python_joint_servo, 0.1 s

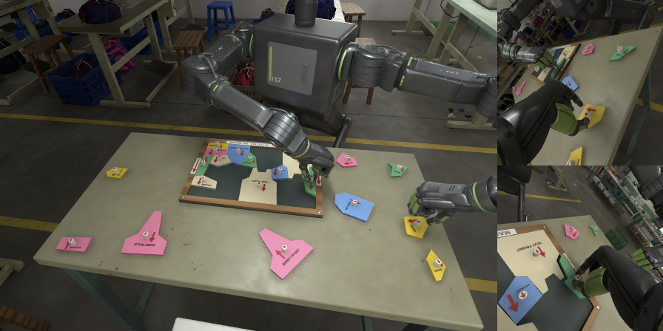R joints 93 -10 -98 72 -49 65 110, 324 201 47, -1 2 -100, -77 64 2, 2, tips 15 33 125, 16 56 126, 6 45 65, -10 41 57, -22 41 52. L joints 89 91 -92 86 128 -97 -105, 309 479 49, 0 -4 -100, 19 98 -4, 14, tips 15 -26 124, 15 -68 126, 7 -43 74, -10 -40 66, -21 -39 59. Torso joints 304. Base. Camera 867 366 608, -60 -42 -69, -55 84 -3
right.servo_j([1.626, -0.168, -1.713, 1.256, -0.850, 1.131, 1.924])
right.gripper.move(0.002)
right.move_thumb(0.015, 0.033, 0.125)
right.move_index(0.016, 0.056, 0.126)
right.move_middle(0.006, 0.045, 0.065)
right.move_ring(-0.010, 0.041, 0.057)
right.move_little(-0.022, 0.041, 0.052)
left.servo_j([1.545, 1.593, -1.608, 1.504, 2.232, -1.687, -1.833])
left.gripper.move(0.014)
left.move_thumb(0.015, -0.026, 0.124)
left.move_index(0.015, -0.068, 0.126)
left.move_middle(0.007, -0.043, 0.074)
left.move_ring(-0.010, -0.040, 0.066)
left.move_little(-0.021, -0.039, 0.059)
torso.move(0.304)
base.move(0.000, 0.000, 0.000)

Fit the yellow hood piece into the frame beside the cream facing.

right.servo_j([1.624, -0.180, -1.716, 1.240, -0.846, 1.142, 1.928])
right.gripper.move(0.000)
right.move_thumb(0.016, 0.042, 0.123)
right.move_index(0.018, 0.048, 0.124)
right.move_ring(-0.010, 0.042, 0.057)
right.move_little(-0.021, 0.041, 0.053)
left.servo_j([1.533, 1.587, -1.617, 1.497, 2.233, -1.671, -1.846])
left.gripper.move(0.009)
left.move_thumb(0.015, -0.031, 0.124)
left.move_index(0.015, -0.061, 0.126)
